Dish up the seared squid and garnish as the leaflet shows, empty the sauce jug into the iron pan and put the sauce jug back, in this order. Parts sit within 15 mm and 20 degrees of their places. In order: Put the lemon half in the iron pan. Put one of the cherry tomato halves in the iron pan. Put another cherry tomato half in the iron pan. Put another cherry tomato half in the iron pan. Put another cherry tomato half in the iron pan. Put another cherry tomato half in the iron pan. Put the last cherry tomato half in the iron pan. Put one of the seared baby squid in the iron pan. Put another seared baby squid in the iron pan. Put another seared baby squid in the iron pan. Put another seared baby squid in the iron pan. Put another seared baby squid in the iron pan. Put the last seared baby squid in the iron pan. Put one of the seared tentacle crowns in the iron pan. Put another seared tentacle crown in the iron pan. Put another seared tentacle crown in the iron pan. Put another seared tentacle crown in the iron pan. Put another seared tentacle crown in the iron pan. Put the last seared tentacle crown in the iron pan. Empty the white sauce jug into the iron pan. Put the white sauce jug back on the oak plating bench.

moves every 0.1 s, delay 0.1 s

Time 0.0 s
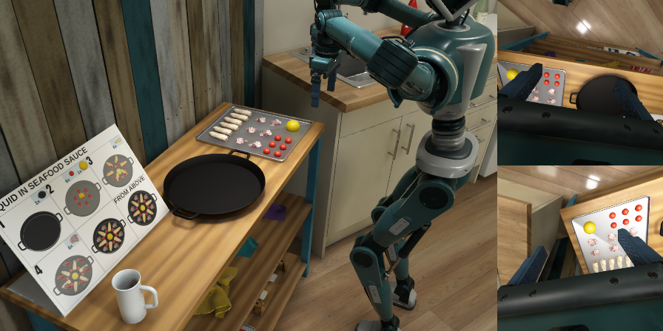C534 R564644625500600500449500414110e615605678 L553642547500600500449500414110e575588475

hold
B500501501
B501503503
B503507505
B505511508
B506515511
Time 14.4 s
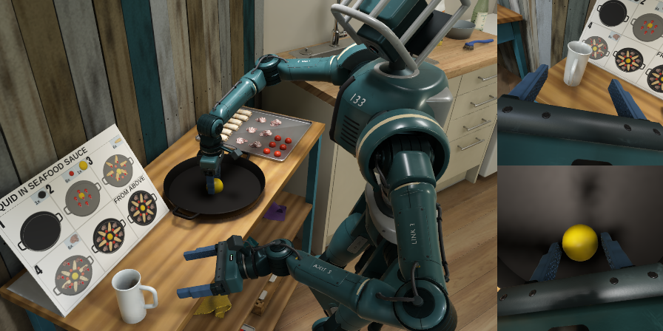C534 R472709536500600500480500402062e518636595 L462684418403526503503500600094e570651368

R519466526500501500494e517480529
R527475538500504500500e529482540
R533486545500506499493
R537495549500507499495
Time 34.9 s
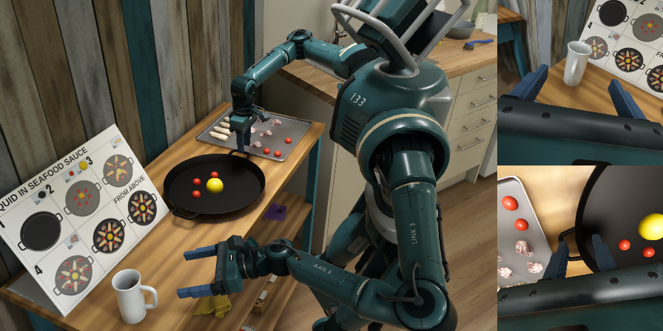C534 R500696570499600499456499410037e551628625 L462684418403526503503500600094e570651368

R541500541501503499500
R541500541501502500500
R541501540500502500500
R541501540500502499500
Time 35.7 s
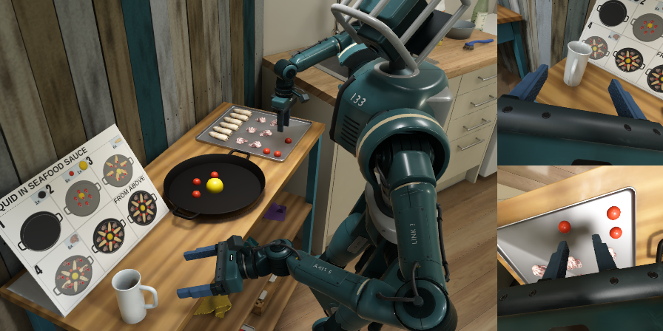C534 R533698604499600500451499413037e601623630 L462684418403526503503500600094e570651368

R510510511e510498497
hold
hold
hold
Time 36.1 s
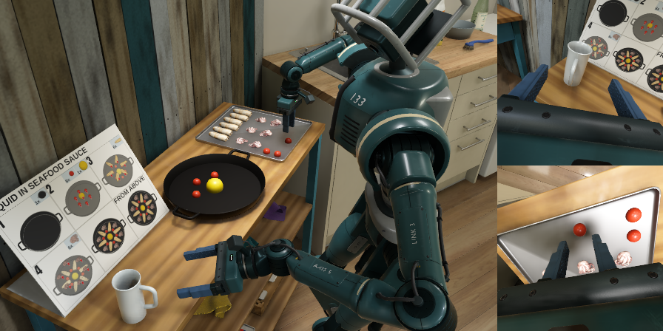C534 R536701607500600500450500413037e604623630 L462684418403526503503500600094e570651368

hold
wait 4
R500512500
R500524500
R500527501
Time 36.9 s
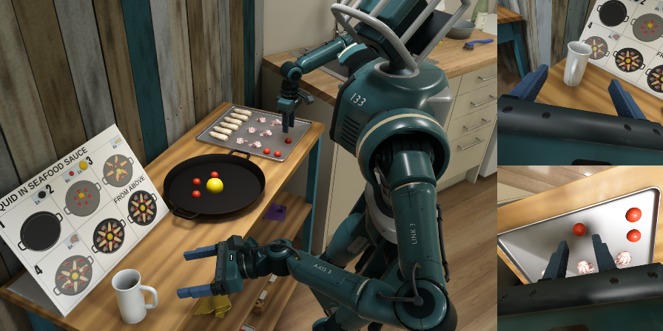C534 R536704607500600500451500413037e602623630 L462684418403526503503500600094e570651368

R500524501
R501519500
R501513500
R500506500
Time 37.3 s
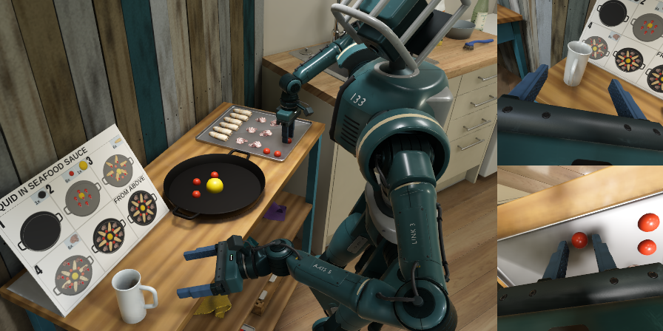C534 R536714607500600500451500413037e598623631 L462684418403526503503500600094e570651368

hold
hold
R500500500500500500483
hold
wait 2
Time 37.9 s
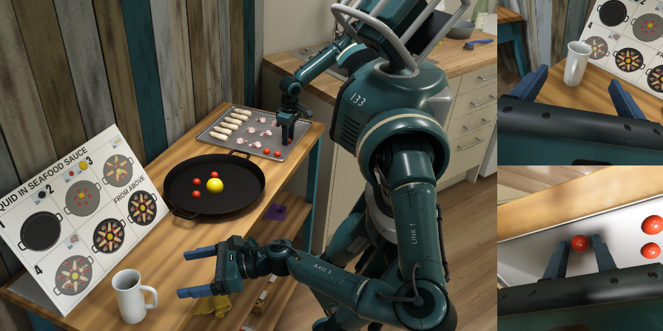C534 R536715607500600500451500413037e597623631 L462684418403526503503500600094e570651368

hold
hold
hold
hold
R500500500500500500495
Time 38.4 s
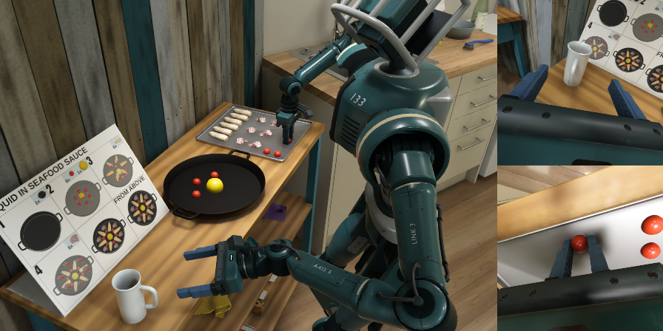C534 R536715607500600500450500413023e597623631 L462684418403526503503500600094e570651368

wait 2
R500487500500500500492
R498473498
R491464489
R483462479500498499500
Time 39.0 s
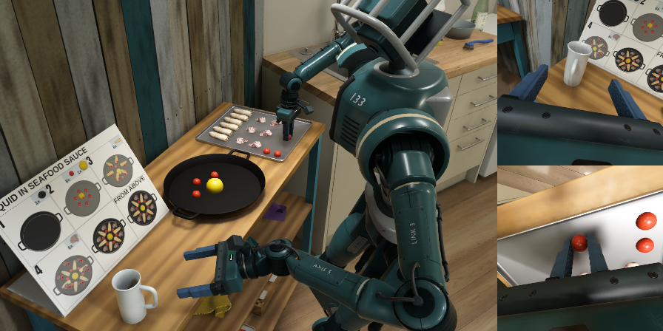C534 R535707606500600500450500413023e600623631 L462684418403526503503500600094e570651368

R473470468500495499500
R466483459500493500500
R462493454500492500500
R461498454500492500500
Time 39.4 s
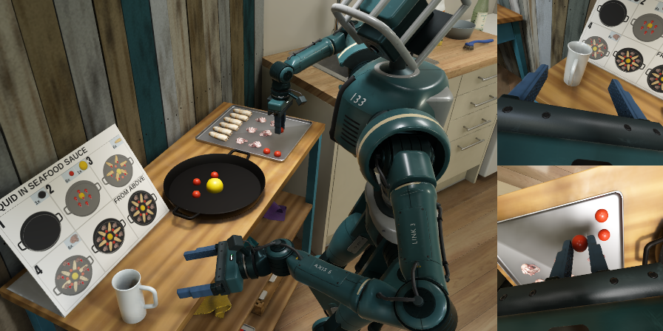C534 R523696591500600500457500410022e580626632 L462684418403526503503500600094e570651368

R461500454500492500500e431506490
R462500454499491500500e435502484
R461499454499491500500e437501478
R462501454500492500500
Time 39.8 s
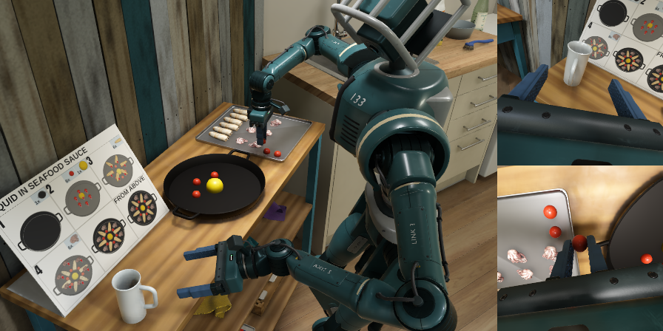C534 R506696571501600500469500405022e551627626 L462684418403526503503500600094e570651368

R462504454500492501500
R464509456499492501500
R468521462499494501500
R476531471500497501500
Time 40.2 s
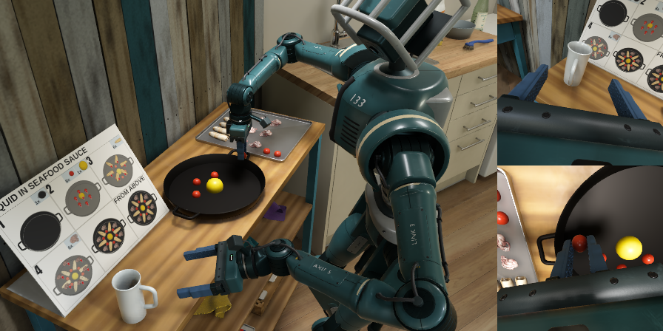C534 R490699551501600500480500402022e530631611 L462684418403526503503500600094e570651368

R487534484500498501500
R495531495
R500522501
R501513501500500500512e500503499
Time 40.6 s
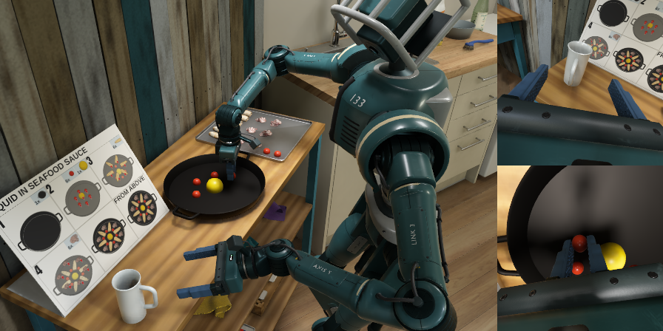C534 R485712545500600500483500401022e526637606 L462684418403526503503500600094e570651368

R500506501e499498499
Re500499500
hold
hold
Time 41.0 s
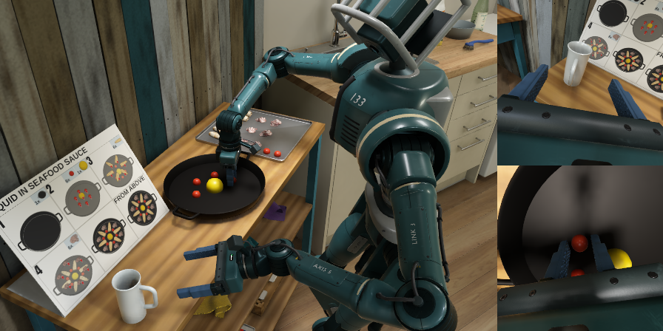C534 R485714545500600500483500401034e526637605 L462684418403526503503500600094e570651368

hold
R500489500
R501476501
R506466507500501500500
